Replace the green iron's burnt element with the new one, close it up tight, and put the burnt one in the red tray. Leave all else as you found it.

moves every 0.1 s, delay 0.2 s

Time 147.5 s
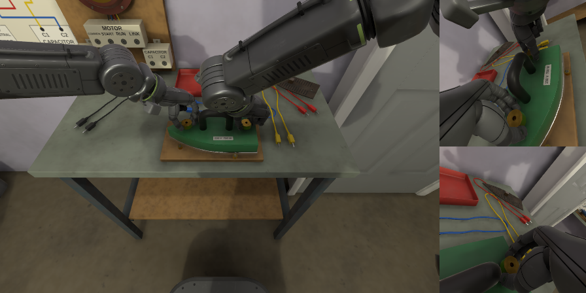C553 R512593344495599509586500551021t512523604i520556605m506557605r491535548l482534544e551507302 L475593345507599492422500438020t514478604i520445605m505444605r491465548l482465544e394530294 E500552

R500499499
hold
R501499499502500501500t501503500i499498500m500497499 L501500499498499499500t499496500i500501500m500502500
R501499499505499503500t500499500i500499500m500499500 L501500499496498497500t501500500i500500501m500501500
R501499499506493504500i500501500m500501500 L500500499495493496500t500501500i500499500m500499500
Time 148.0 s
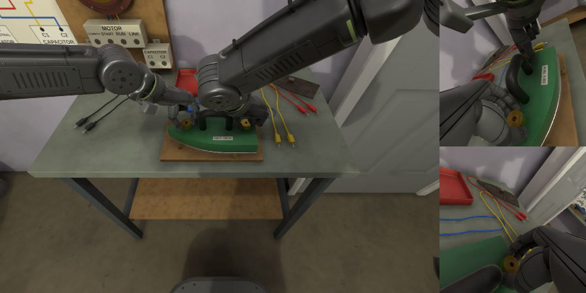C553 R512593344495599509587500550021t513523604i520556605m506557605r491535548l482534544e549506301 L475593345507599491421500439021t514478604i520445605m505444605r491465548l482465544e393531294 E500552

R501499498504484503500t500499500i500502500m500502500 L500500499496484497500t500501500i500498500m500498500
R501499499502470502500t500498500i500503500m500503500e532502498 L500500498498472498500t500502500i500497500m500497500
R502499499500454501500t500497500i500503500e550507497 L500499498499459500500t500503500i500497500m500497500e503488498
R503499499499441501500r500500501l500500501e574524498 L500498498500450500500i500497500
R503499500500433501500i500502500r500500503e587539495 L500497499501443500500t500501500
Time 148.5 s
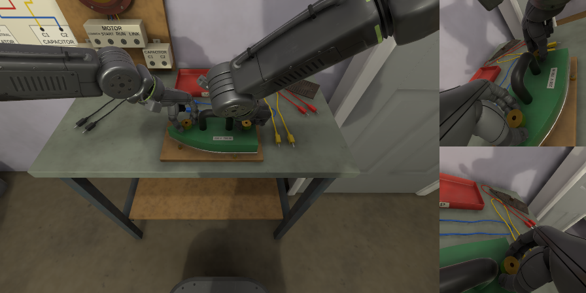C553 R512593344489599512574500568026t512521604i520558605m506560605r491535548l482534544e554505300 L475593345513598488436500423026t514481605i520443606m505442605r491465548l482465544e393529293 E500552

R503499501501438501500t500499500l501498503 L500497501502447499500
R503499504502458501500r500500503l501498503e549527492 L500497503502464499500i500499500m500499500r500500501l500500501
R500498505t500499500r500500503e520514496 L498498505r500502502
R494499507r500500502 L493499507500494500500t499500500r500501505l501502503
R491499510500499500500r500500502l500500502 L490500510
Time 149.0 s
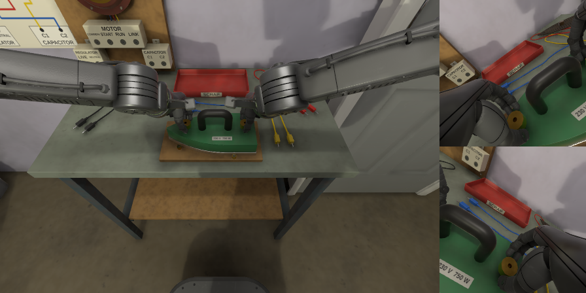C553 R512593345483599501502500600031t512518604i520561605m506561605r491535552l482532547e583517298 L474593345518598500498500400030t514482605i520440606m505439606r491465549l482465544e397527296 E500552

R491500515t501502500 L491499515l500501503
R495500519t502504500 L495500519r500500502
R501500522t502508500r500499501 L501500521t499492499
R508500520t500511499l500500501 L507501520t501488499l501500501
R515500515t497514499 L514500514t505486499
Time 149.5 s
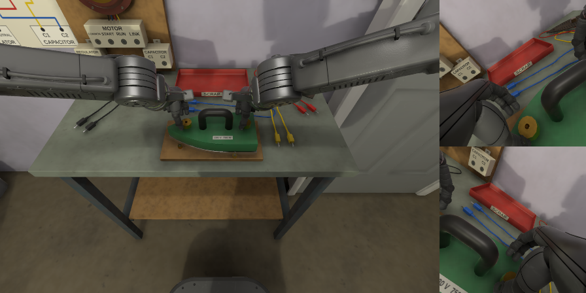C552 R509592351483599500501500600039t515509605i520561605m506561605r491535554l482532549e581518300 L472592351518598500500500400040t510492605i520440606m505439606r491466553l482467548e397527297 E500552

R519501504t495510499e515508496 L518499504t508488499
R518500492t494506499e520510494 L518498492
R512499483t496501500 L513499483t505498500
R503499478t499497500 L504500478t501502501
R496499478t500494501 L496500478t500506501
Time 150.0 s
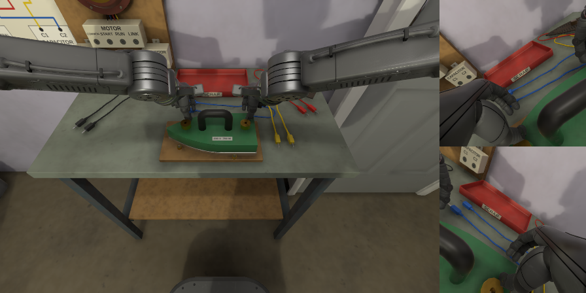C553 R514593353483599500501500600025t512524604i520561605m506561605r491534555l482532550e584520298 L476593353517598500500500400024t514476603i520440606m505439606r491466554l482467549e401528299 E500552

R490499481t502491501 L490500481t497509502e490498492
R486499487t503490501 L486500486t494512502
R483499495t506492501 L484500495t492511501
R484500505t508496501 L484500505t492507500
R489501514 L488500514t494502500
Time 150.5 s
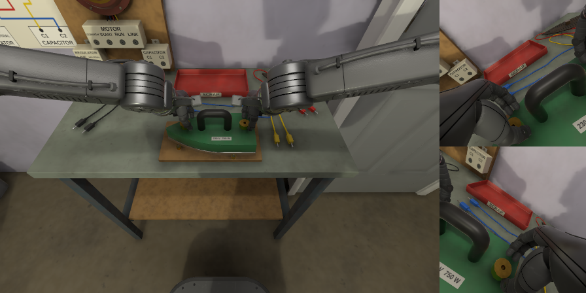C553 R512593346483599501501500600032t509516604i520561605m506561605r491534555l482532550e586521298 L474593346517598500500500400030t517482605i520440606m505439606r491466554l482467549e399527298 E500552

R495500519t503501500 L495500519t496499500
R502500520t501504500 L502500520t499497500
R508499518t498506500 L509500518t501494500
R514500512t496509500e506501497 L514500512t505492500
R518500504t493509499e510499494 L517499504t507491500
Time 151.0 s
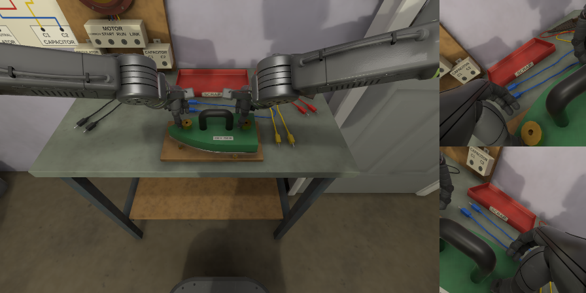C552 R510593352483599500501500600038t519510605i520561605m506561605r491534555l482532550e583522301 L472593353518598499500500400038t506490604i520440606m505439606r491466554l482467549e398528297 E500552

R519500493t491506499 L518499493t510493500
R515500484t490502499 L514499483t510497500
R507500477t491498500 L507500476t509502500e500496498
R498500476t493494501 L498500475t506507501
R490500480t497492501 L491500479t502511502
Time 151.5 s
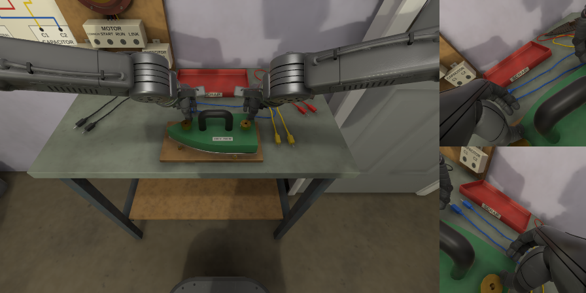C553 R515593352483599500501500600023t513526603i520561605m506561605r491534555l482532550e586522298 L477593352518598500500500400021t514473603i520440606m505439606r491466554l482467549e402528299 E500552

R486499487t500492501 L486500486t498512502
R484500496t503494501 L485501496t495510501
R486500505t506496501 L486500505t494506500
R490500513t506499501 L490500513t494502500
R495499518t506503500e490500506 L495500518t495499500
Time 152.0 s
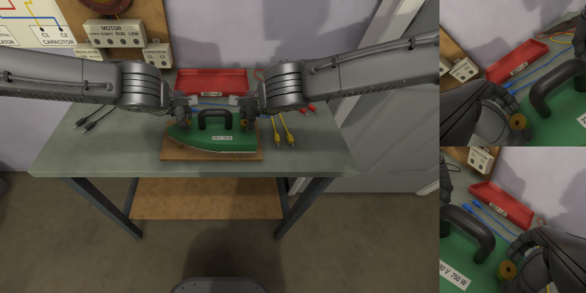C552 R511593347483599500501500600035t508513604i520561605m506561605r491534555l482532550e585521299 L473593347518598500500500400036t517488604i520440606m505439606r491466554l482467549e398527297 E500552

R501499521t506507500e494500504 L501500521t495494500
R507500520t503512500 L507500519t498489500
R514500515t499515499 L513500514t502485500
R519501505t495514499 L518500505t506484500
R519500493t493510498 L519499493t509488500
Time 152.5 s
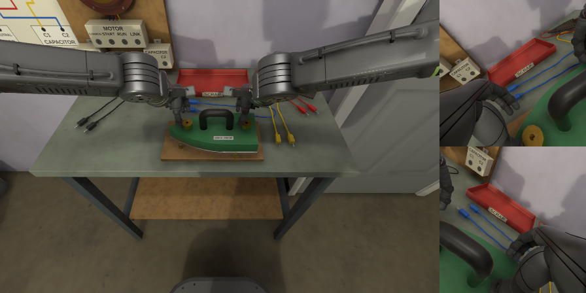C552 R511593354483599500501500600036t519512605i520561605m506561605r491534555l482532550e583522301 L473593354518598499500499400039t505491604i520440606m505439606r491466554l482467549e400528298 E500552

R514499483t494504499 L515499483t509494500
R505499477t496500500 L506499477t508500500
R496499477t497497501 L497500476t505505501e495497495
R490500481t499493501 L491500479t502509501
R486500487t502491502 L487500485t498512502
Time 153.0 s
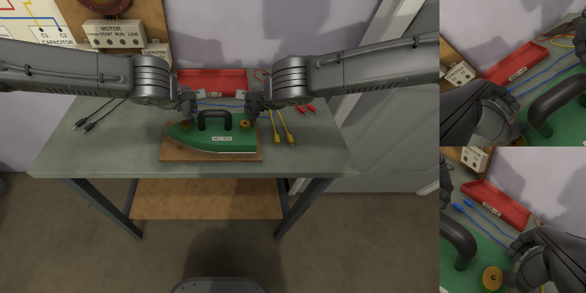C553 R515593350483599501501500600021t510528603i520561605m506561605r491534555l482532550e587522297 L477593350518598500500500400019t517471602i520440606m505439606r491466554l482467549e401527299 E500552

R483500495t505490502e486497507 L484500494t494513502
R484499504t508492502 L484500504t492510501
R487499514t510496501 L487501513t490506501
R493500520t509500500 L493500519t492501500
R501500522t506505500 L501500521t494496500
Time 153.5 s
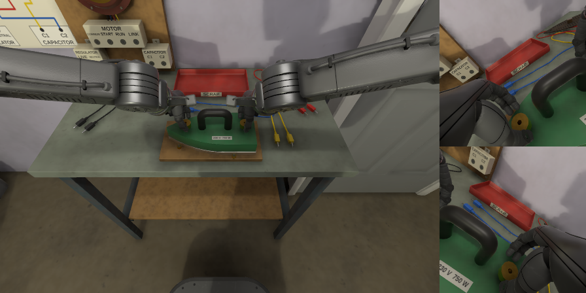C552 R510593347483599500501500600036t509513605i520561605m506561605r491534555l482532550e585521299 L472593348518598500500500400036t517488605i520440606m505439606r491466554l482467549e397527297 E500552

R508500519t502508499 L508500519t498492499
R514500513t498510499 L514500512t502490500
R517500504t495509499 L518499503t506489500
R518500493t493506500 L518499492t508491500
R514500484t491502500e512497492 L515499483t509495500e507496503
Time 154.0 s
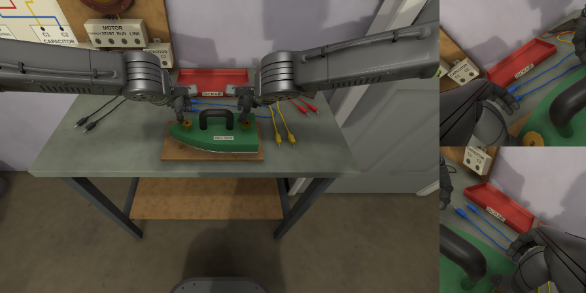C553 R513593354483599500501500600029t521519604i520561605m506561605r491534555l482532550e585522300 L474593355518598499500499400031t505483604i520440606m505439606r491466554l482467549e401528299 E500552

R507500478t490498501 L507499477t509501501e500496499
R498500476t490493501 L499500476t507508502e494497495
R491500479t494488502 L492500478t503512502
R487500484t498486502 L488501483t498515502
R489500489t502488502 L490501487t495514502
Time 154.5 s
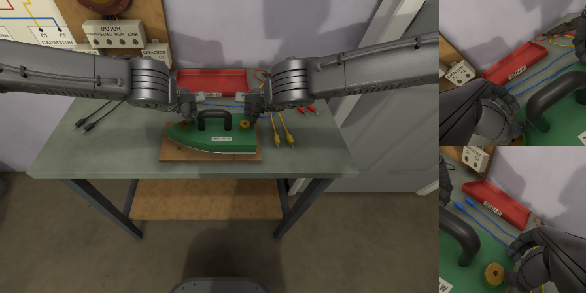C553 R515593348483598500501500600021t508527603i520561605m506561605r491534555l482532550e587521297 L476593348518598500500500400019t520471603i520440606m505439606r491466554l482467549e401526299 E500552

R493500492t504493501 L494500492t493510501
Rt504499500 L498500495t495503500
Rt504503500 L501499497t497497500r500500501l500500501
Rt503504500
hold
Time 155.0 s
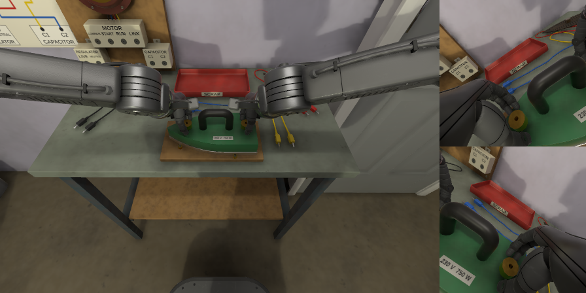C553 R512593345483599500501500600034t510514605i520561605m506561605r491534555l482532550e586521298 L474593345518598500500500400035t514487605i520440606m505439606r491466554l482467549e398527297 E500552

Lt500498500
Li499499500
R501499501 L500500501
R500499503 L500500503l500500501
R497499506 L497500506
R492500508 L492499508
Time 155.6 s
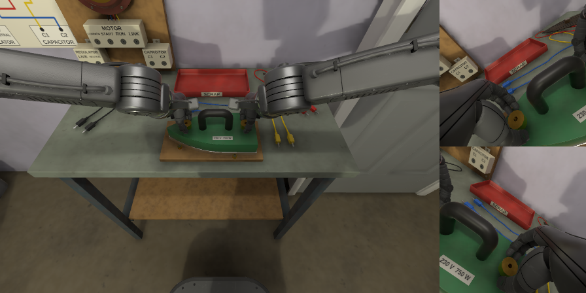C553 R512593345483599500501500600031t513517605i520561605m506561605r491534555l482532550e586521298 L474593345518598500500500400031t513483605i520439606m505439606r491466555l482467549e398527297 E500552

R491500512 L491499512
R493500517t500503499 L492500517
R498500520t501506499 L497500520t498494499
R504500522t500510499 L503500522t499490499
R511500518t498514499 L511500518t502486499e515498510
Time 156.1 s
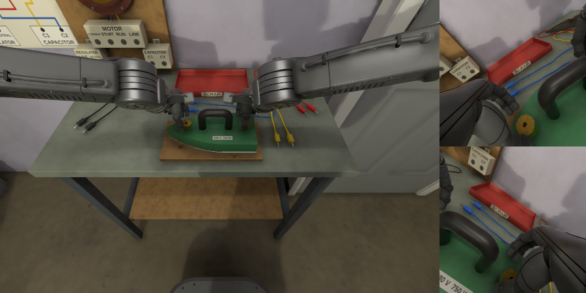C552 R510593350483599500501500600040t513509605i520561605m506561605r491534555l482532550e583522301 L472593350518598500500500400040t512492605i520439606m505439606r491466555l482467550e397528297 E500552

R517500510t495515498e507500496 L517500510t506485499
R519500498t493510498 L519499498t507490499
R516499487t495503499 L517498487t506495500
R508499480t499497501 L508498480t503500500
R500499478t501495501 L500499477t501504501
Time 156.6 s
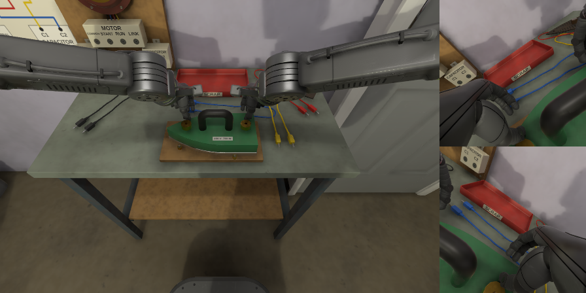C553 R514593354483599500501500600025t512523603i520561605m506561605r491534555l482532550e584522299 L476594354517598499500499400025t513476603i520439606m505439606r491466555l482467550e402527299 E500552

R493499480t502493502 L493500480t499508501
R488499483t503491502 L488501483t497511502
R484499490t505491502 L484501491t494512502
R483500499t507494501 L483500499t492510501
R486500509t506498500 L485500510t491506500
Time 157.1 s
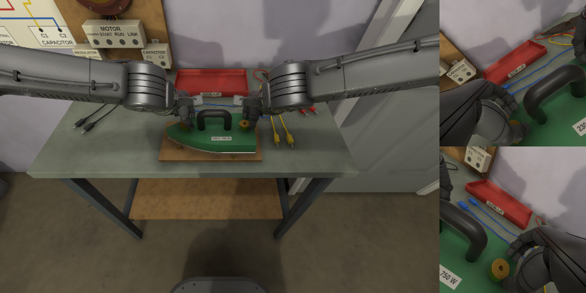C553 R513593347483598500501500600031t508518604i520561605m506561605r491534555l482532550e587522297 L475593347517598500500500400027t519479604i520439606m505439606r491466555l482467550e399527298 E500552

R491500517e487499507 L491500517
R499500520t501502500 L499500520t496498500e507499505
R505500520t499505500 L505500520t499495500
R511500515t497507499 L511499515t502493500
R517500509t494509499 L516500508t506491500
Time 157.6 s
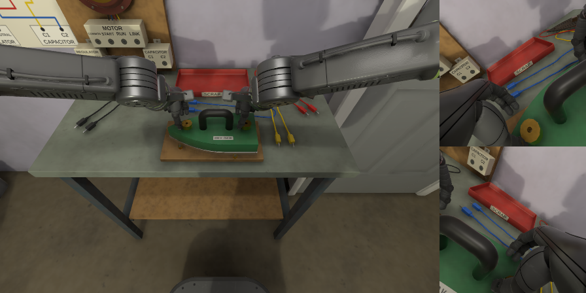C552 R510593352483599500501500600038t519510605i520561605m506561605r491534555l482532550e583522301 L472593353518598500500500400039t505491604i520439606m505439606r491466555l482467550e399527298 E500552

R519500498t492508499 L518499498t508492500
R518500488t490504499 L517499488t510494500
R511500480t490500500 L511499480t511499501
R502500476t492496501 L503500475t509505501
R494500477t495493501 L495500476t506510502
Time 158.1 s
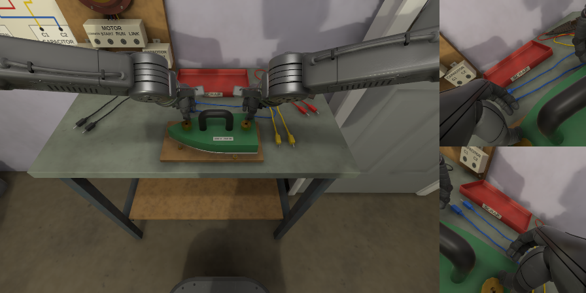C553 R515593352483599500501500600023t514525603i520561605m506561605r491534555l482532550e586522298 L477593353518598500500500400022t510473603i520439606m505439606r491466555l482467550e402527299 E500552

R488500481t499492501 L489500481t501514502e488497491
R488495487t502493501 L488496486t497513502
R492489491t505495501e497490498 L492489490500499500500t494510501
R497486494500496500500t505497501 L497487493500490500500t494504501
R500488496500489500500t504500500 L501488495500477500500t496499500
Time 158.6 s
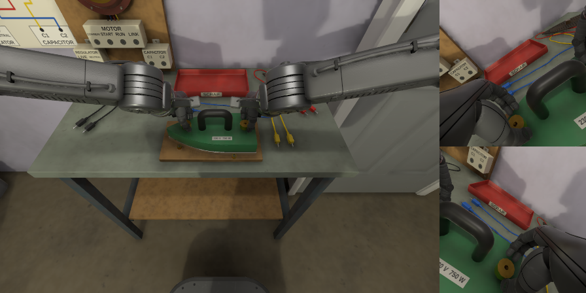C553 R512593346483599500501500600032t507517604i520561605m506561605r491534555l482532550e587522298 L474593346518598500500500400033t518484605i520439606m505439606r491466555l482467550e399526297 E500552

R501493498499473500500t502502500 L502493496499460500500t498496500e535481515
R501498499499455500500 L503497497499447500500e559464517
R500502500499444500500t501502500 L502502498500440501500e576453514
R500504501501441501500e519534500 L501505499501440502500e585454508
R499506502502448503500e517549506 L500507499501447502500e579465503
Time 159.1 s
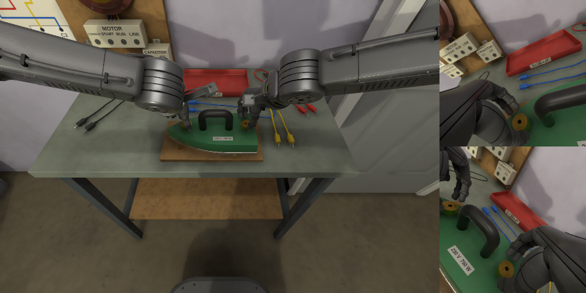C553 R512590344485599493467502594031t512517605i520561605m506561605r491534555l482532550e590520295 L475590344517598506545498411032t513484605i519439606m505439606r491466555l482467550e407520300 E500552

R499509501501463503500e512547507 L500509499501462501500e559480501
R500511500501479502500 L499509499501478501500e536492501
L499507499e518499502
L498503499
R499501499500499500500 L499501499500499500500
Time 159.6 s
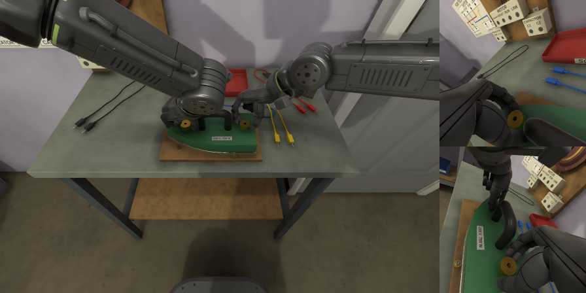C553 R512593344489599487421500561031t513517605i520561605m506561605r491534555l482532550e595534295 L474593344509598515587500451032t513483605i519439606m505439606r491466555l482467550e434506301 E500552

hold
hold
hold
Rt500502500i500498500m500498500 L499499499500501500500t499497500i500503500m500502500
R499499498500501500500t500505500i500495500m500495500 Lt499494500i500506500m500506500
R499499499500503500500t500505500m500495500 L499499499500503500500
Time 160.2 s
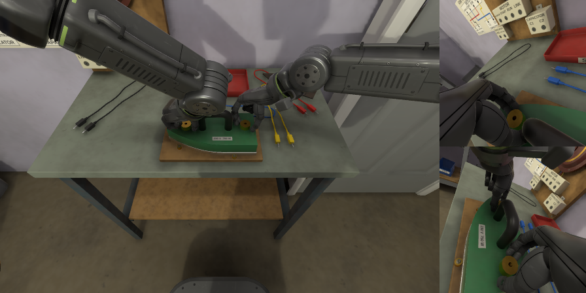C553 R512594345489599486420500559031t513517605i520561605m506561605r491534555l482532550e596535296 L474594345508598515588500453032t513483605i519439606m505439606r491466555l482467550e436506302 E500552

R500499499500505500500t500505500i500495500m500495500 L500499499500505500500t500494500i500506500m500506500
R500499499500512500500t500503499i499499499m500498499 L500499499500512500500t501493498i500504499m500503499l500500499
R500499498500521499500t501512497i499495499m499495498r500500499l500501499 L499500499500521500500t501485496i499507498m500506497r500500498l500500498
R500500497500534499500t502520493i498491497m499491496r500500497l501500498e499490498 L499500500500534500500t502478492i499511496m500510495l501500498
R500500497500545499500t503522493i499490497m499490496e497498502 L499500500500546499500r500500497l501500498e452509494
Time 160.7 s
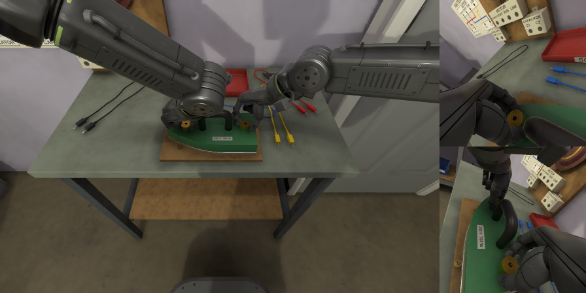C553 R512594345488598487425500566023t512521605i520556605m506556605r491534555l482532550e596533295 L474594345509599514584500445021t513478605i520444606m505444606r491466555l482467550e434506301 E500552

R500500498500555500500i499488497m500488496l501500498 L499499500500556499500t501478492i499512496m500511496l501499498e427528494
R499499499501565500500m500487495r500500498l501500498 L499499500500565499500r500500498e413546491
R499499499501571500500r500500498e460489524 L499499501500570499500r500500498l500500498e416552485
R499499498501572500500r500500498l500500498e441469525 L499499501501571500500
R499499498502569500500e426454520 L500500500501569500500t500478492r500500498l500500498e460522482
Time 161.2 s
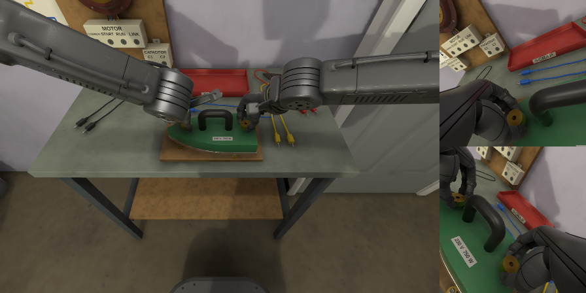C553 R512594344484599496487501599019t512523604i521555605m506556605r492534552l483533547e590531299 L474594345517599503525498403019t514476604i521445605m505444605r491466552l482466547e406517298 E500552

R500499498501564499500t505521493i498491497r500500498l500500498e420448512 L501499500501563499500
R500499498501559498500e420454504 L502498500501557498500t497478492r500499498l500499498e481530497
R500498498500552498500e427463498 L502498501501550498500e483547504
R500498498501536499500t506521493r500501498l500501499 L502498500501536498500
R501498498500520499500e471488497 Lt494478492m501509497r500499499l500499499
